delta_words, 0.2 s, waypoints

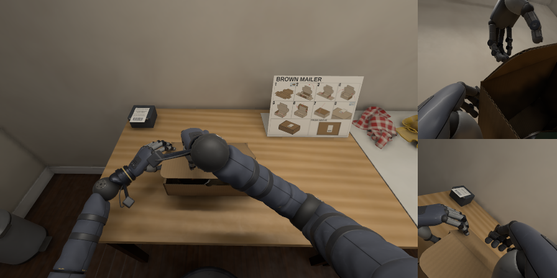R -61 439 332, -12 98 15, -24 -18 95, 68, tips 15 5 124, 21 88 125, 4 88 125, -13 89 122, -27 87 110. L -149 540 394, 67 55 50, -31 82 -47, 56, tips 14 -12 124, 21 -85 126, 4 -81 125, -12 -77 122, -27 -79 109. Base. Head 0 48. Camera 1469, 0 74 67, 100 0 0

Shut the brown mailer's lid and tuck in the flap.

R right 1 down 18 near 1 tipnear 6t500500500i500500500m500500500r500500500l499504499 L left 12 up 10 away 5 tipnear 2 open 7t501506501i500497500m500494501r500492500l500493500 B500500500
